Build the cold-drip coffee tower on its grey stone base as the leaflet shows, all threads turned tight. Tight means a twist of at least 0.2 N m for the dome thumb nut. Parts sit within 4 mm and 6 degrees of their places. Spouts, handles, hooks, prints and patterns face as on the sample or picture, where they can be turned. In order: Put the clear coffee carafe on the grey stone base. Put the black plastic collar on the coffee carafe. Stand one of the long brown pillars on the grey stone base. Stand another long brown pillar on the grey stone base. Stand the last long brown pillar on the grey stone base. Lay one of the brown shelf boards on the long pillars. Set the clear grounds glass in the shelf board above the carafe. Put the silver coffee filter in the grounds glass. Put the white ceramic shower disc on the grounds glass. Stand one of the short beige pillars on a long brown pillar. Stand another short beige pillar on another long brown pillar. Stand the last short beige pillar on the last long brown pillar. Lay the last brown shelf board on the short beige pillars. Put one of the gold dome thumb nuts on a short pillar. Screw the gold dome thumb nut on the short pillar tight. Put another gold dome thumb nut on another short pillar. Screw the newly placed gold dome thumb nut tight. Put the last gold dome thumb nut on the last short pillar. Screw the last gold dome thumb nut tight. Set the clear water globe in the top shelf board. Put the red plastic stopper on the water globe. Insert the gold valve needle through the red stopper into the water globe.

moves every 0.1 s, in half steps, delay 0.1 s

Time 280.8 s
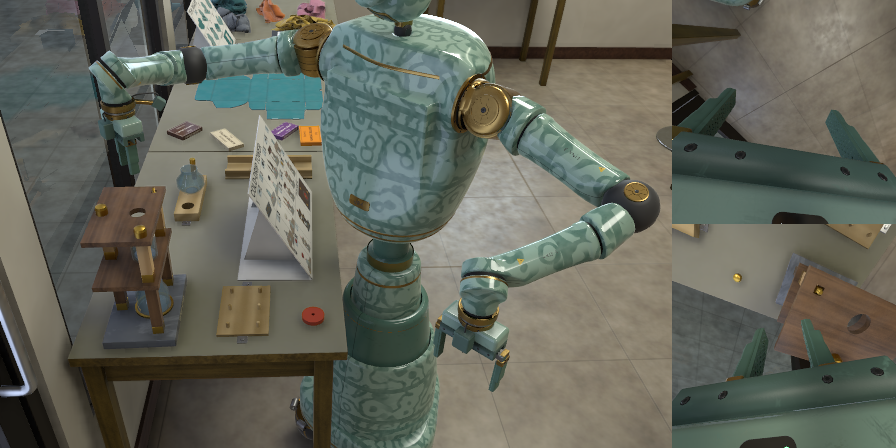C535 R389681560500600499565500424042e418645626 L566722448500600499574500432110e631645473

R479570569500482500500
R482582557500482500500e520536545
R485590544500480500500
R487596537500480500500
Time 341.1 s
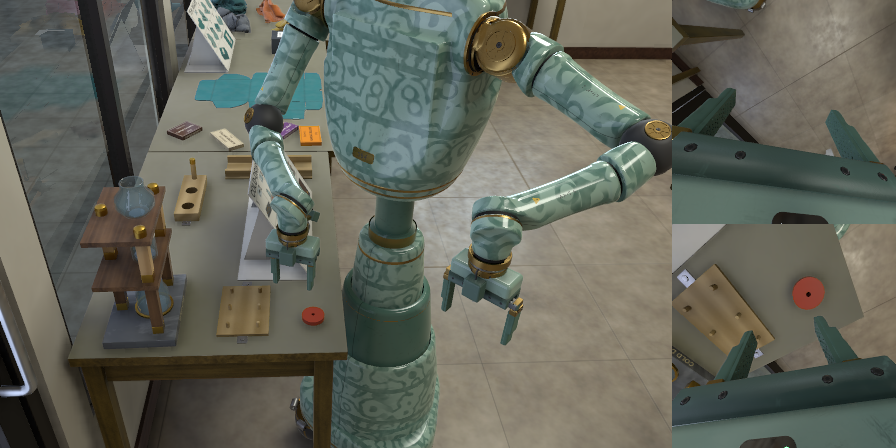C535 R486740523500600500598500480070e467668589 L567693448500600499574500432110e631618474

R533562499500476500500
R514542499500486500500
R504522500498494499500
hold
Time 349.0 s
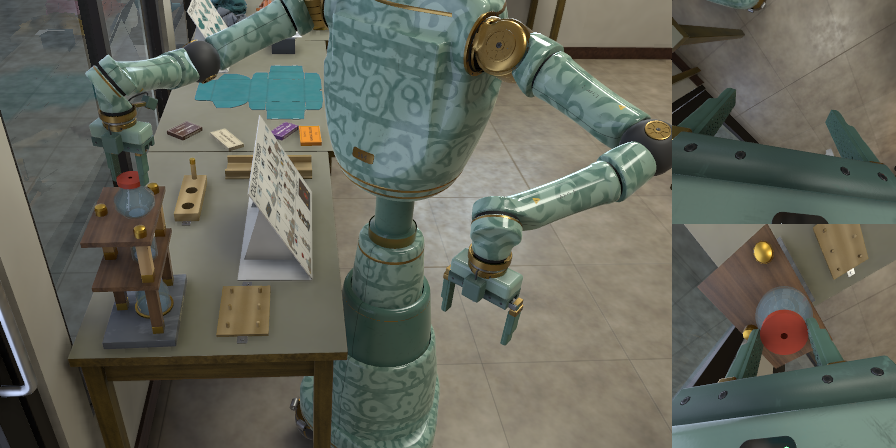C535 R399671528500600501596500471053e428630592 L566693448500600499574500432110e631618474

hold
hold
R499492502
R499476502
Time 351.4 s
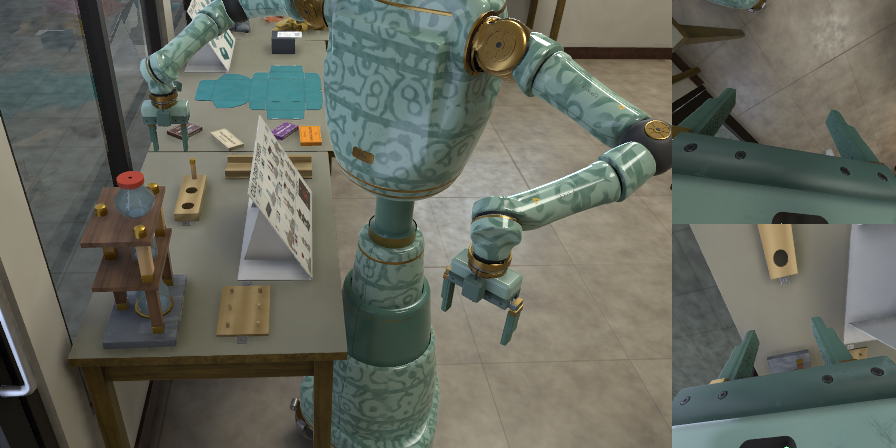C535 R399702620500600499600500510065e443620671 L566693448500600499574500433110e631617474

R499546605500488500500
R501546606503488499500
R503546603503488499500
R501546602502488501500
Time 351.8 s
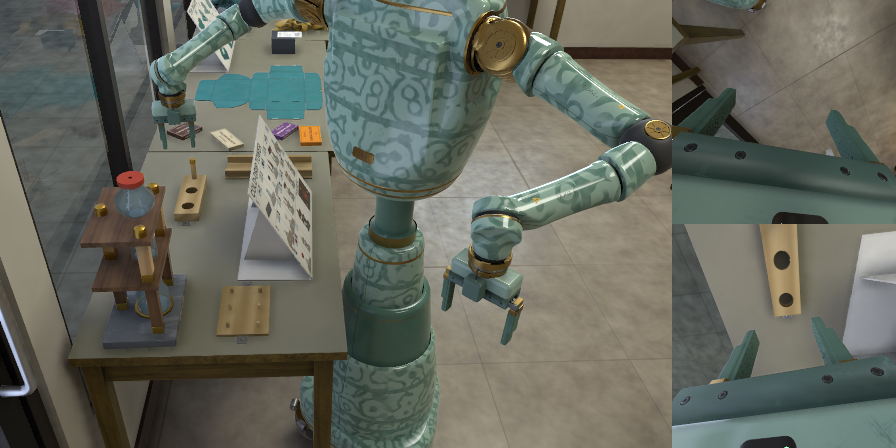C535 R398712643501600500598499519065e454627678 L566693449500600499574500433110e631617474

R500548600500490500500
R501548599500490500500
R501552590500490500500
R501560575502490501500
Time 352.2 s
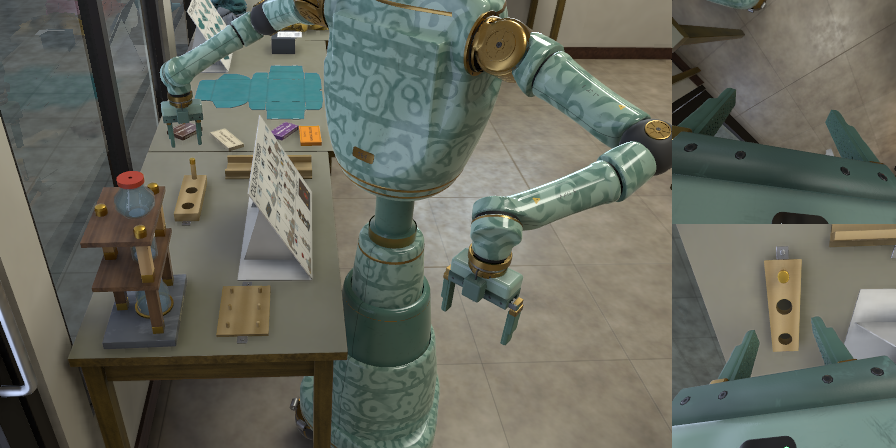C535 R398723664501600499596499527065e460633679 L566693449500600499574500432110e631617474

R500556549502492501500
R502544524
R500526507
R501512498
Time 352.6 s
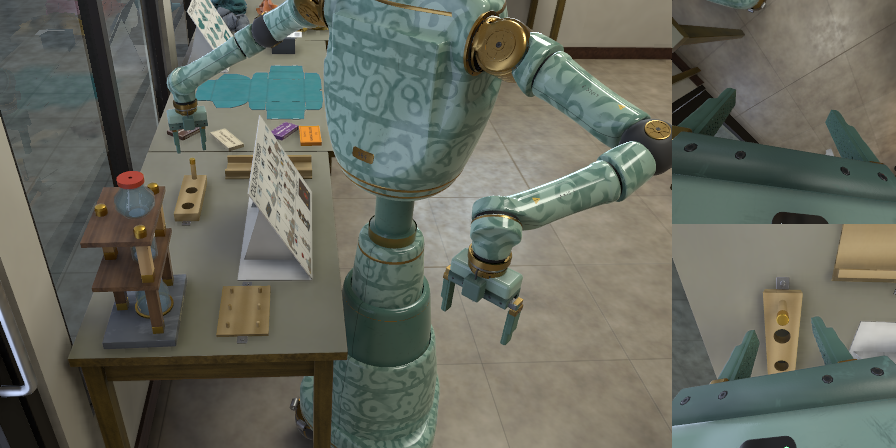C535 R398732672501600500595499530065e460640675 L566693449500600499574500432110e631617474

hold
hold
hold
R497518501500500500469
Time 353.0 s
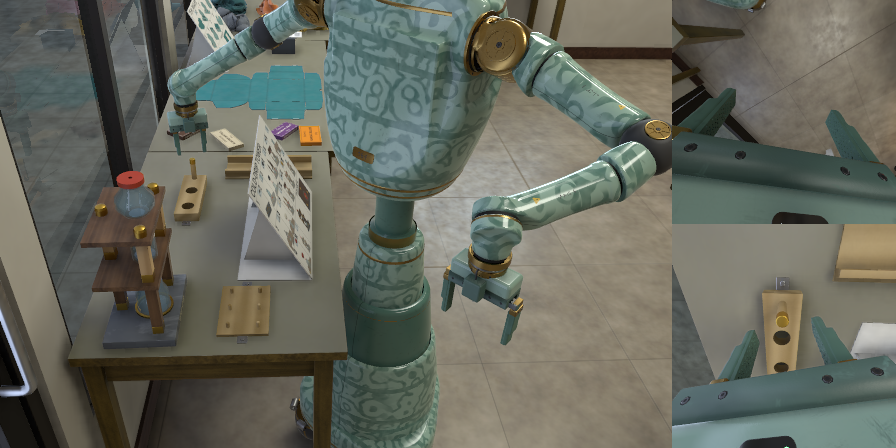C535 R399733671500600500595500530065e460640674 L566693449500600499574500432110e631617474

R495538501
R497542501
R500534500
R500518500
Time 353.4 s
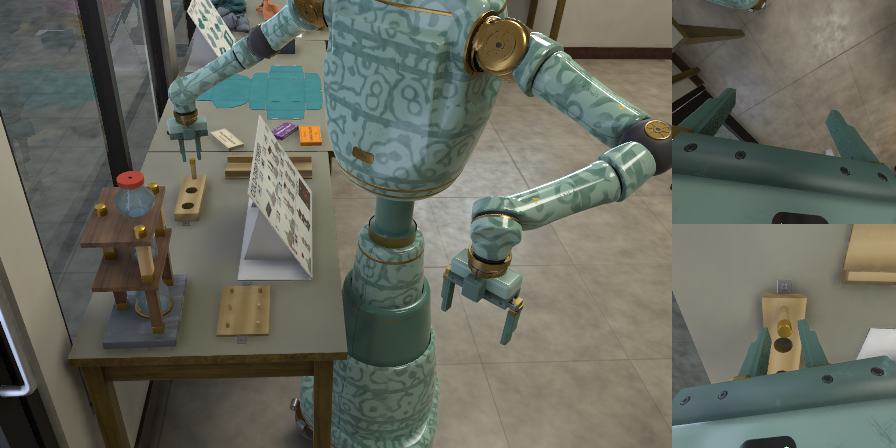C535 R398741672501600500595499530034e458646669 L566693448500600499574500432110e631617474

hold
hold
hold
R500500500499498502466
hold
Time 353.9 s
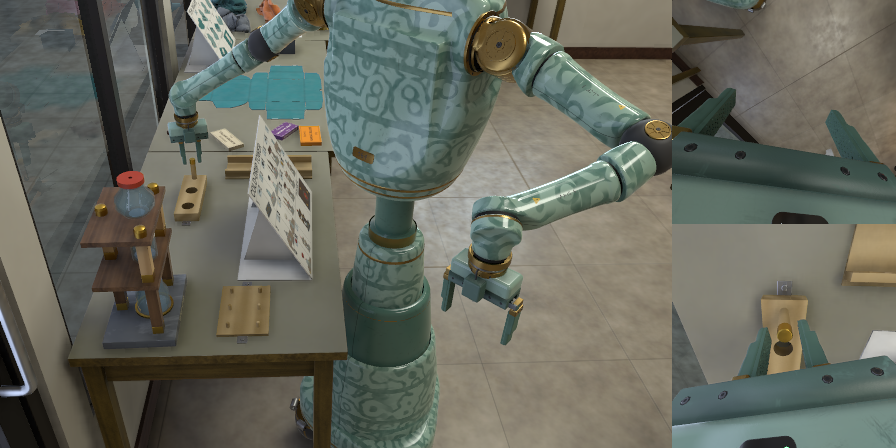C535 R398741672500600500595500530034e458646668 L566693449500600499574500432110e631617474

R500500500500500500500
hold
hold
hold
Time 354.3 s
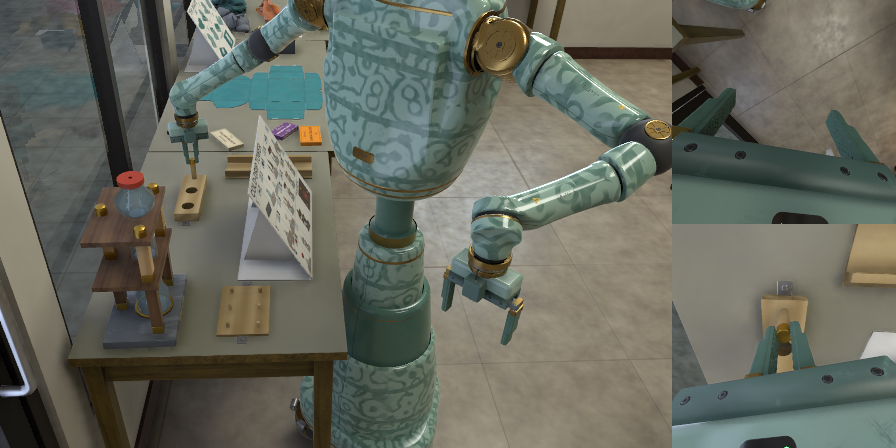C535 R398741672500600500595500531016e458646668 L566693448500600499574500433110e631617474

Re507510497
Re513522489
Re518532483
Re518534478
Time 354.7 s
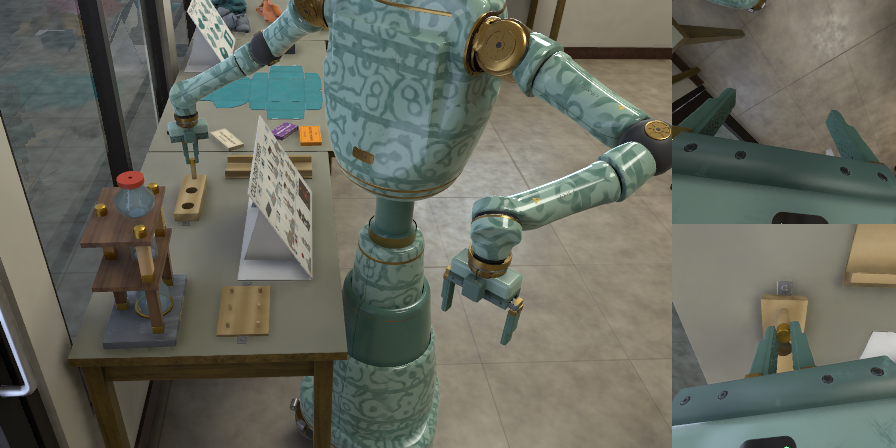C535 R398741672500600500595500531016e460650666 L566693449500600499574500432110e631618474

Re517534475
Re513532471
Re509524477
hold
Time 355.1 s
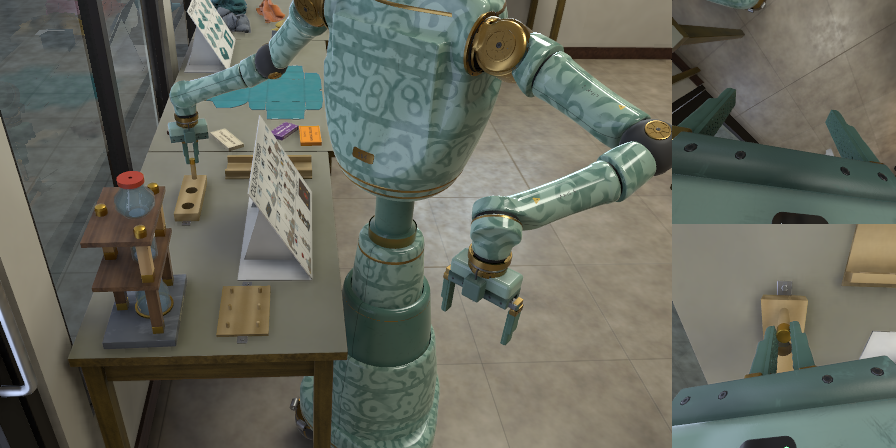C535 R398741672500600500595500531016e463657661 L566693448500600499574500433110e631618474

hold
hold
R497486501
R497470501500502500500
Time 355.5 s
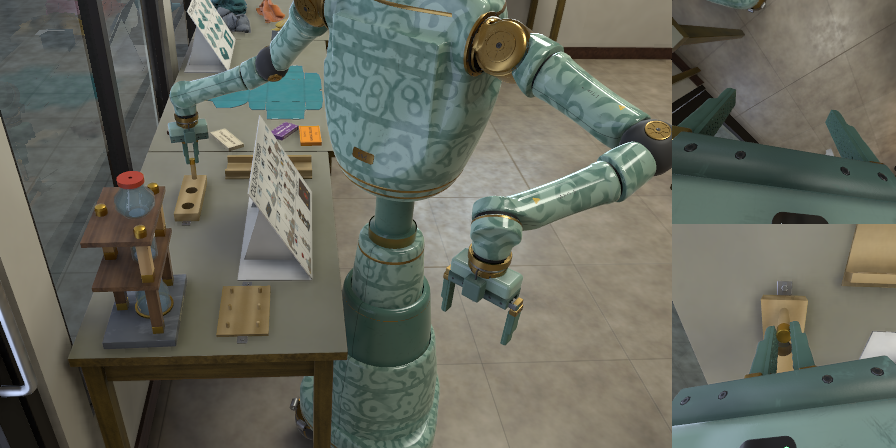C535 R398740672500600500595499531016e464657661 L566693449500600499574500432110e631618474

R498452499
R500436500
R499414502
R499400497500502500500e519476535
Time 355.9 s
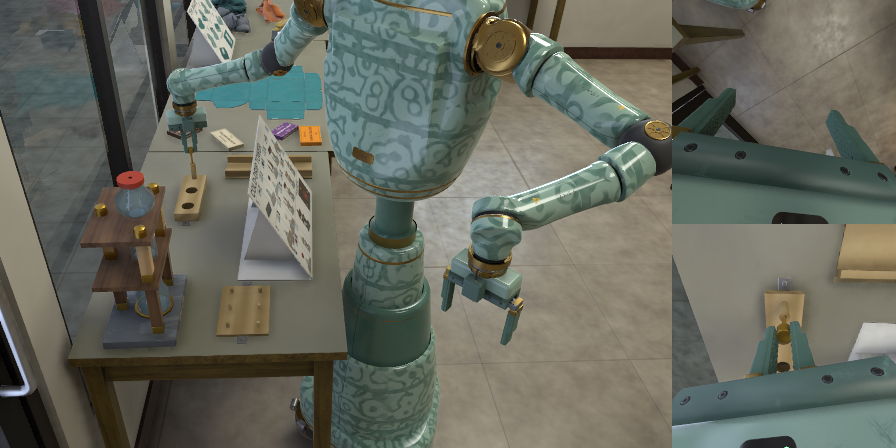C535 R398727672500600500595500530016e468653668 L566693449500600499574500433110e631618474

R500404477500514500500
R501416452498526499500
R502430431498532499500
R502440417498536499500
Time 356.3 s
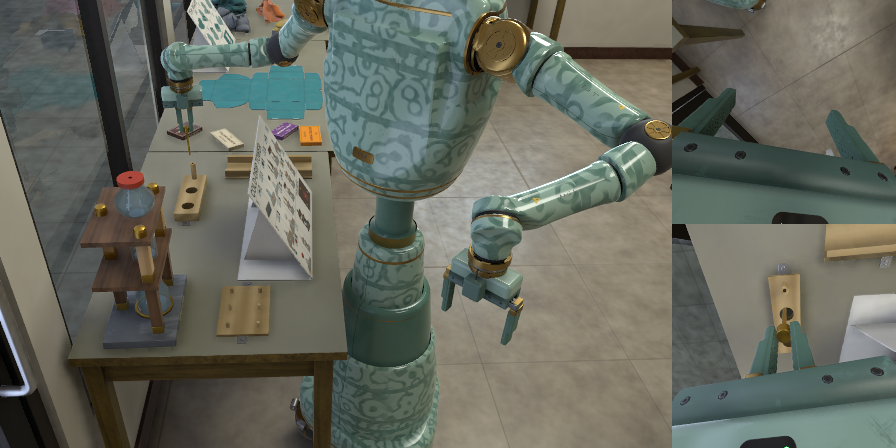C535 R398708662499600500599501514016e470650672 L566693449500600499574500433110e631618474

R500448411498538499500
R502454412499538497500
R501454414498538499500
R503456415498538499500e463478496
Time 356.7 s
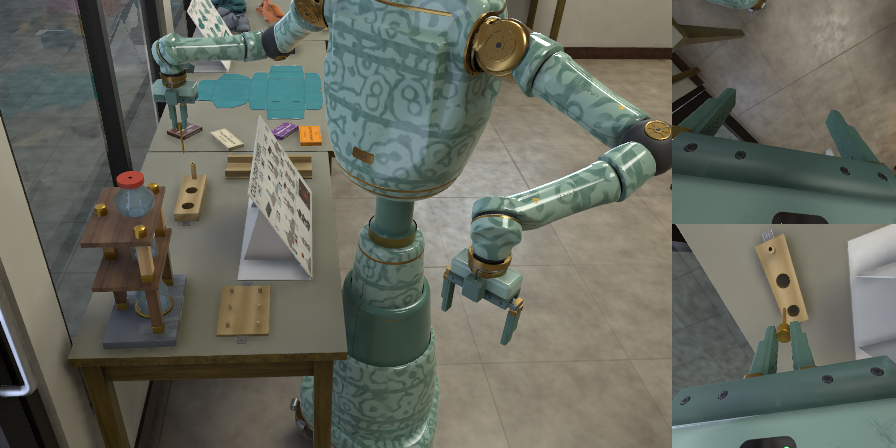C535 R398699646500600501599500489016e466647673 L566693449500600499574500432110e631618474

R502456417498538499500
R501456418498538499500
R501458421498538499500
R501460421498538499500
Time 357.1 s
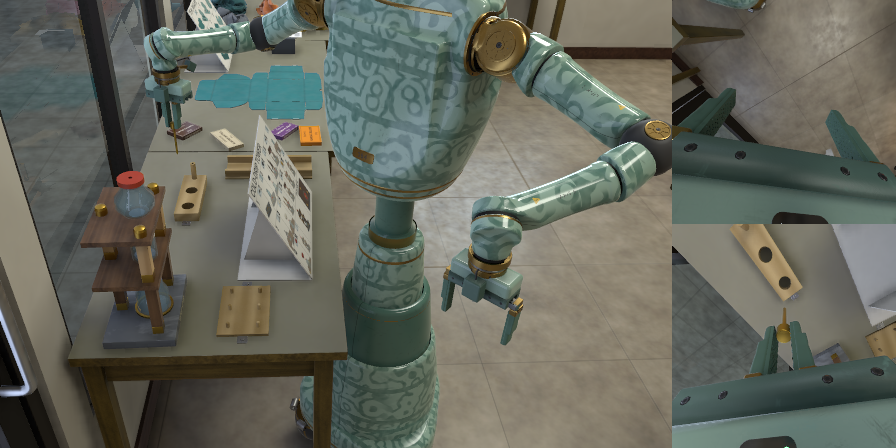C535 R398690628499600500592501462016e457640672 L566693448500600499574500432110e631618474

R502460424498538499500
R502458424498538499500e447454479
R502458424498536499500
R502460424498536499500
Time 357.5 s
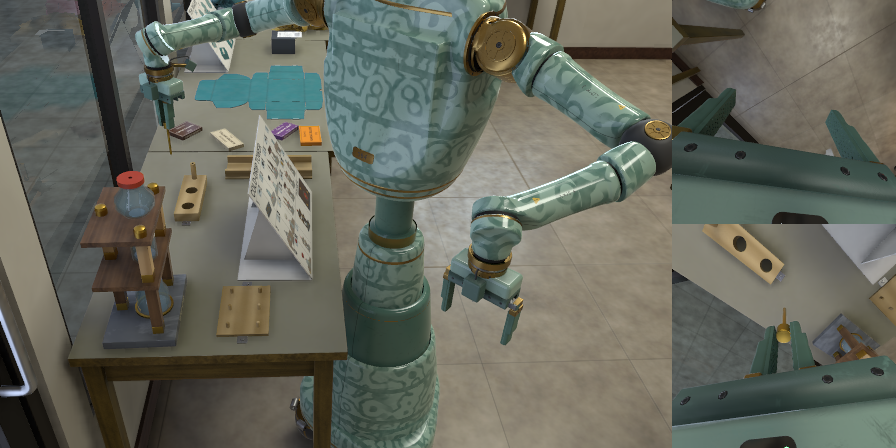C535 R398680610500600500576500435016e442627667 L566693448500600499574500433110e631618474

R502460424498538499500
R501460426497540501500e460486454
R500458427497540501500e468516445
R501460426498538499500
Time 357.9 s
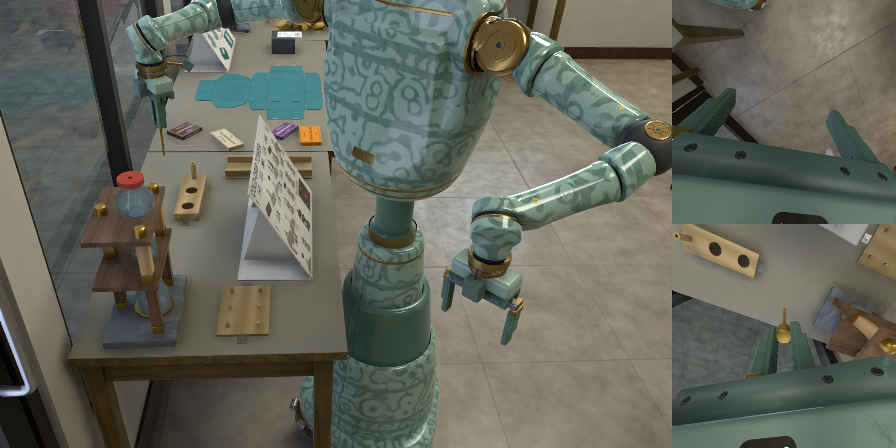C535 R399672594499600500554500416016e433623658 L566693448500600499574500432110e631618474

R501460426500536500500
R501458426500536500500
R500456423499538502500
R500458423499538502500
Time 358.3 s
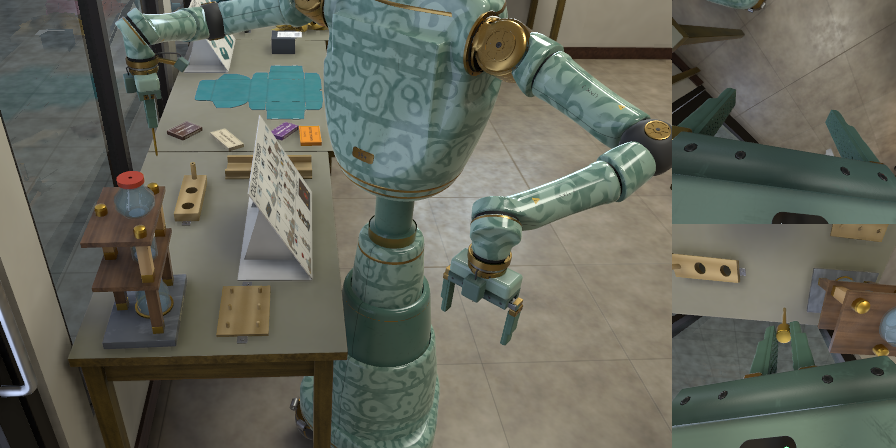C535 R399663578499600500529500404016e426625643 L566693448500600499574500432110e631618474

R502458424499538502500
R500456423500536500500
R501456421500536500500
R503456418497538501500
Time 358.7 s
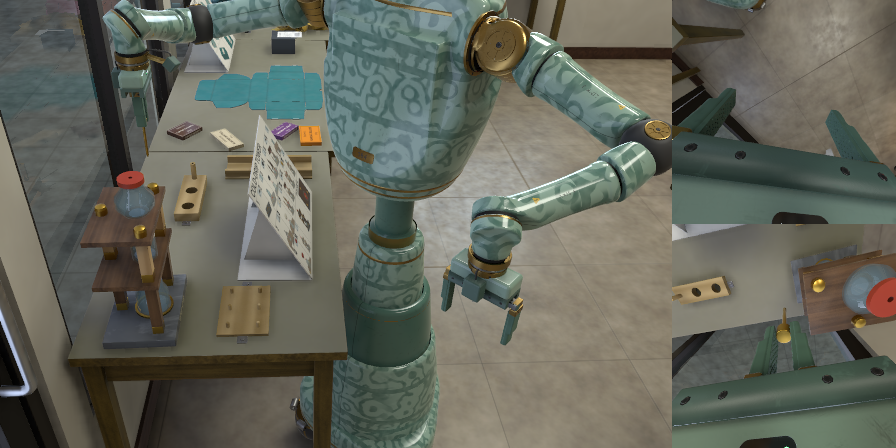C535 R399654560500600501502501400016e421620626 L566693448500600499574500433110e631618474

R503454415497538501500
R503452415499538502500e491448419
R502452412499536502500e495434420
R501456409499534502500e504440416
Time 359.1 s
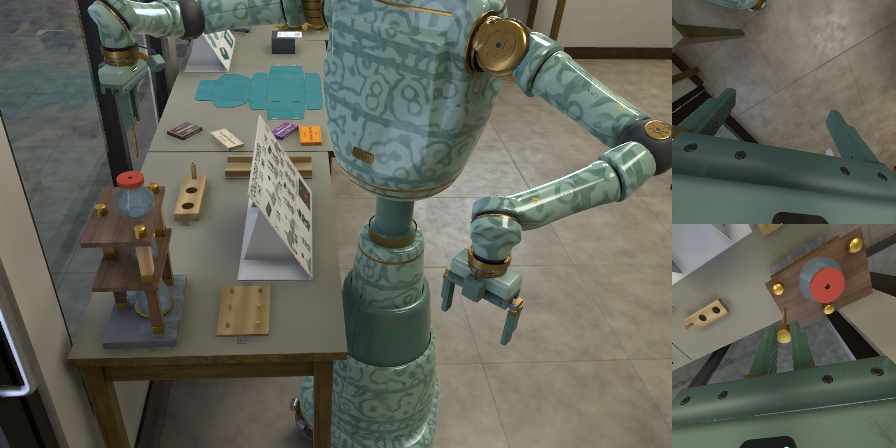C535 R399645544499600501477500403016e419613612 L566693448500600499574500433110e631617474

R501474421497530501500
R502494436497524501500
R501514463498514499500
R500524488500506500500
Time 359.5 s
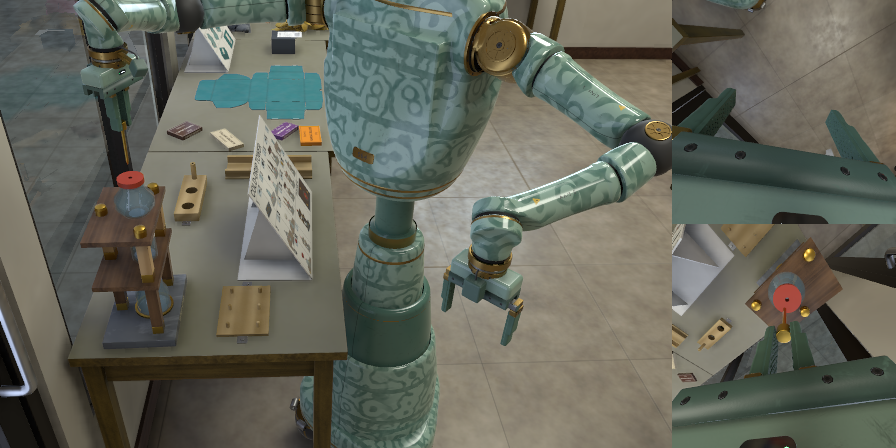C535 R399641528499600500457500410016e421604596 L566693448500600499574500433110e631618474

R500518500
hold
hold
hold
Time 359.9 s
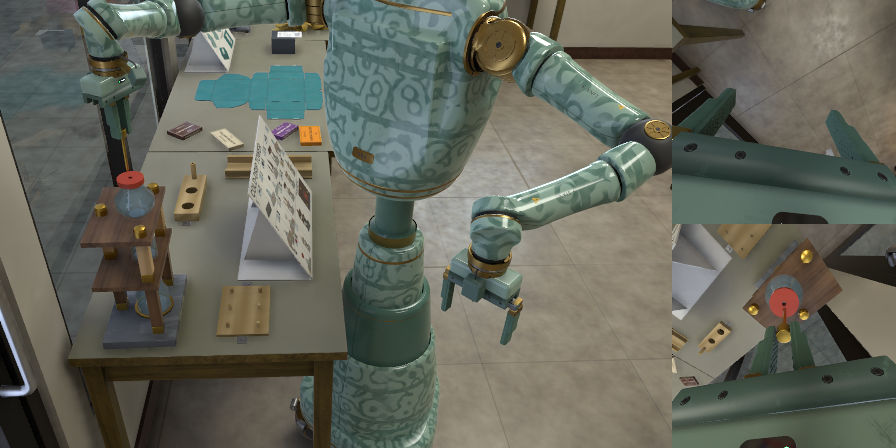C535 R399644527499600501456500410016e422606594 L566693448500600499574500432110e631617474

R502508501499502497500
R500516500498502496500
R500520500498500496500
R502522501
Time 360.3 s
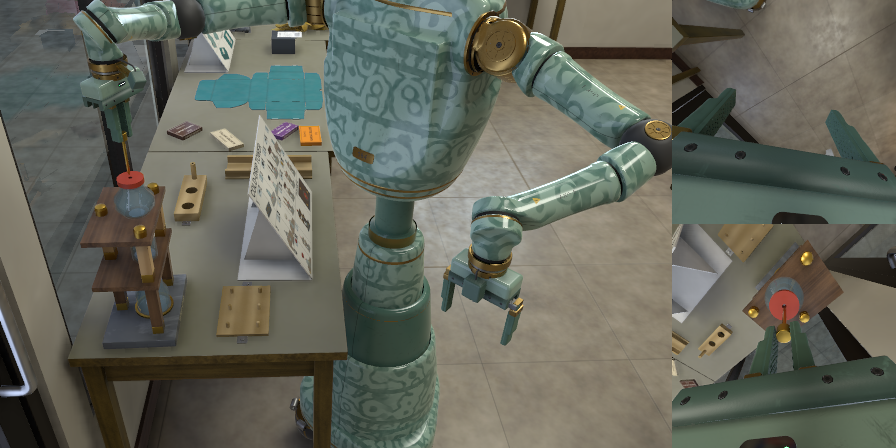C535 R399647527501600499455500411016e422608594 L566693448500600499574500433110e631617474

R502532501
R500542500
R500548500
R500552500
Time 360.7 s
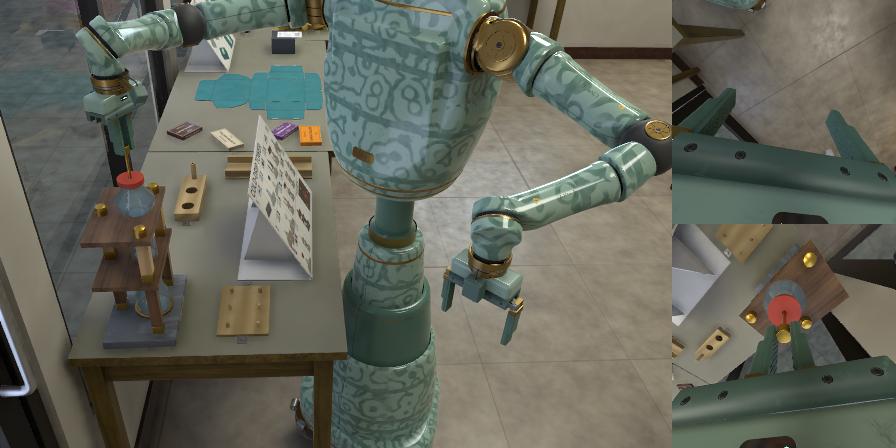C535 R399656527501600500455500410016e422612595 L566693448500600499574500433110e631617474

R500552500
R502550501500500500500
R502540501
R500528500
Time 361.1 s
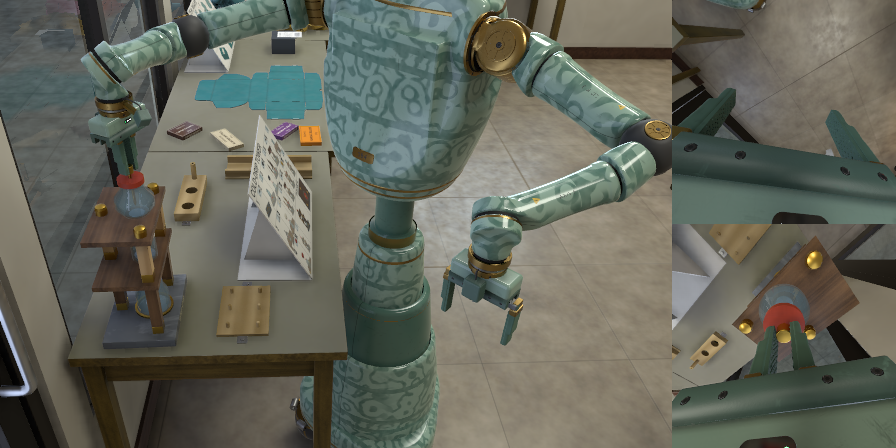C535 R399667527501600500456500410016e423618595 L566693448500600499574500432110e631617474

R500512500
hold
hold
R500500500
hold
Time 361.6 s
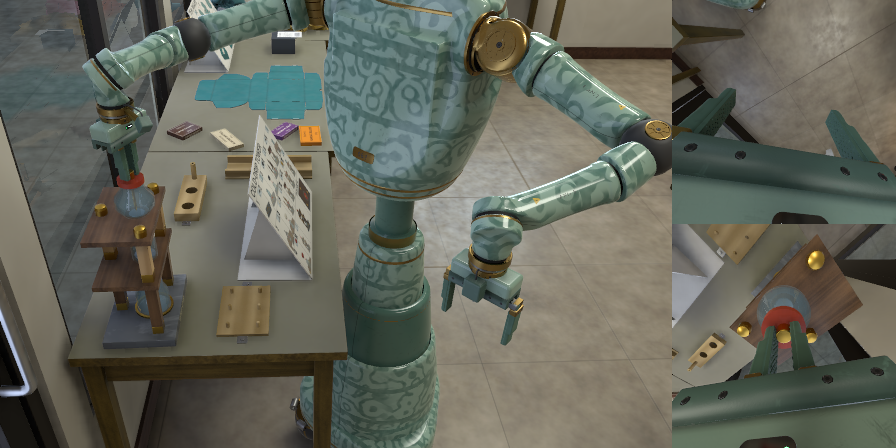C535 R399668527501600500455500410016e423619595 L566693448500600499574500432110e631617474

hold
hold
R500500500500500500534
hold
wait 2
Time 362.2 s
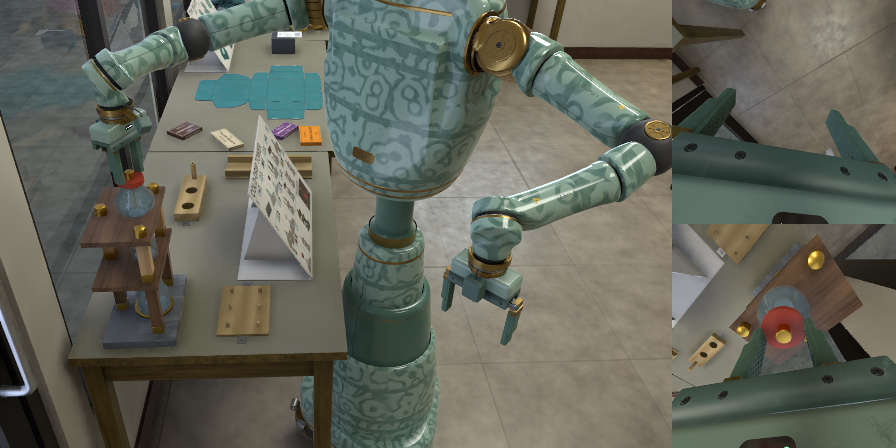C535 R399668527501600500455501410050e423619595 L566693448500600499574500432110e631617474

hold
R501490503
R501480503
R504464505
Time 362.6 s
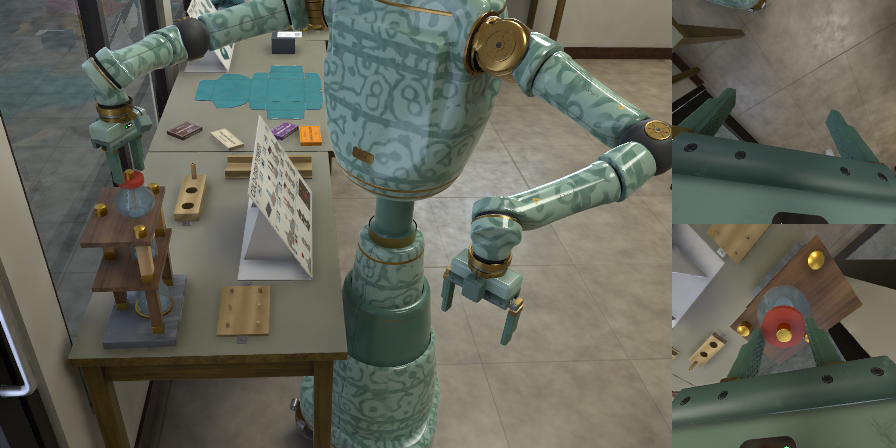C535 R399666527501600500456500410050e423618595 L566693448500600499574500432110e631617474

R512450507
R529440518
R546434528
R555438536
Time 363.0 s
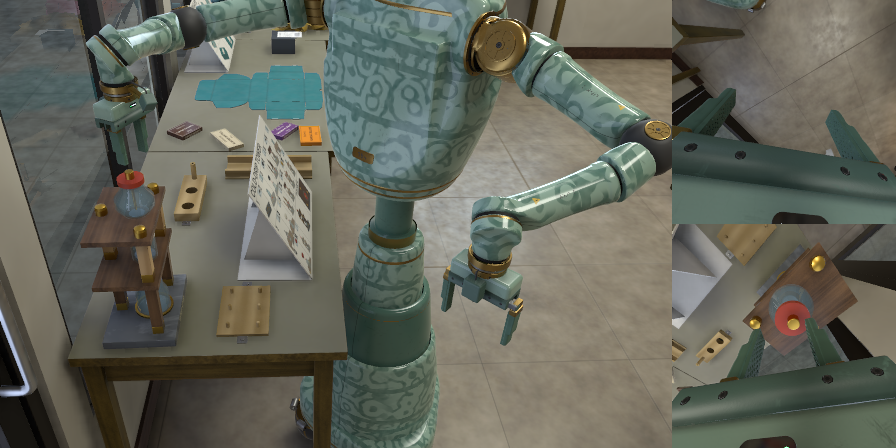C535 R405654530501600499456500410050e420611600 L566693448500600499574500433110e631617474

R559446538
R551460531e491458534
R538472523
R520484512
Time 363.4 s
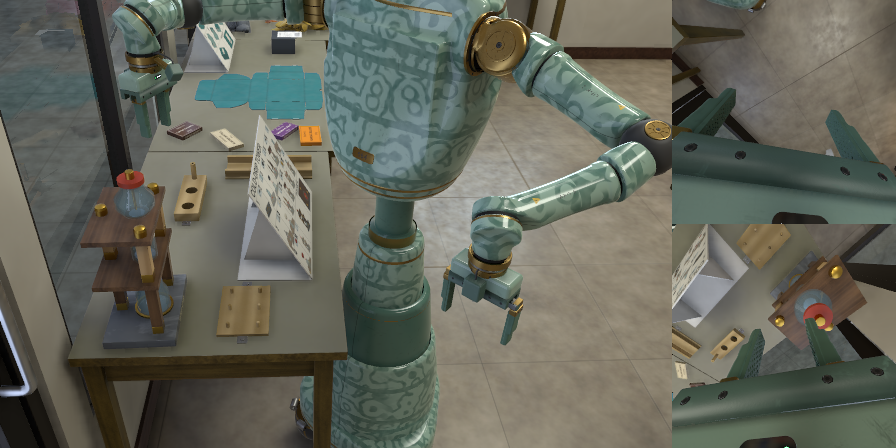C535 R416645537501600499455500410050e418603608 L566693449500600499574500432110e631618474

hold
hold
hold
hold
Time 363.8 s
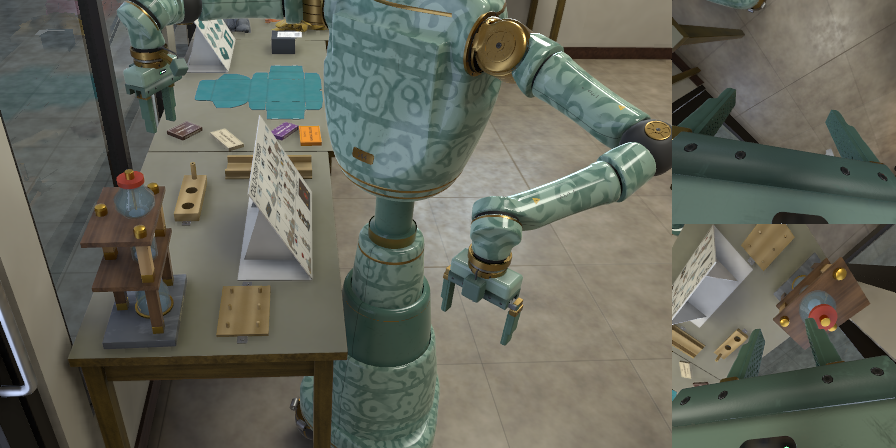C535 R417644537502600500455500410050e418603608 L566693448500600499574500432110e631618474

hold
hold
hold
hold
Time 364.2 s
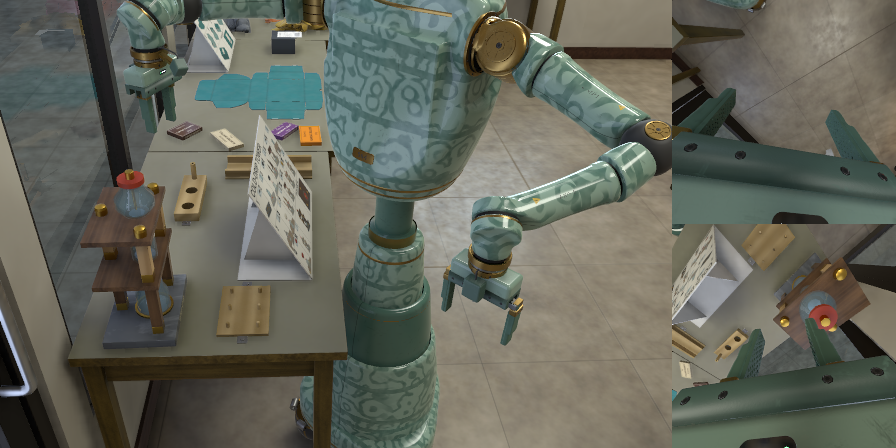C535 R417644537502600500455500410050e418603608 L566693448500600499574500432110e631618474

hold
hold
hold
hold
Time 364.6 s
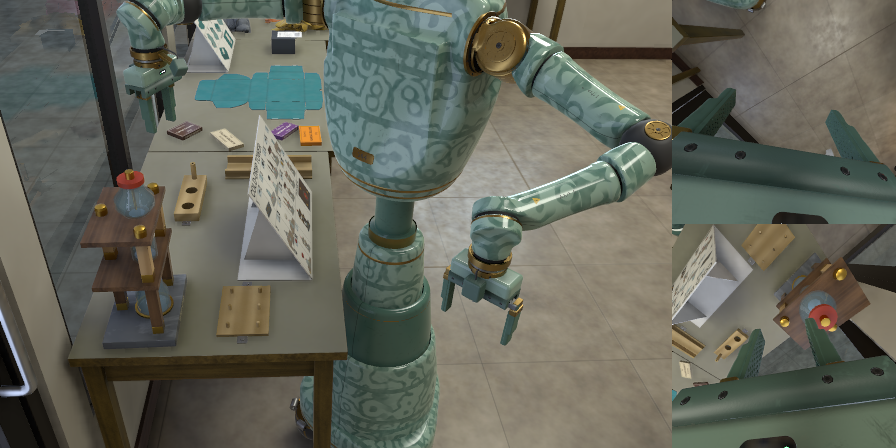C535 R417644537502600500455500410050e418603608 L566693448500600499574500432110e631618474

done
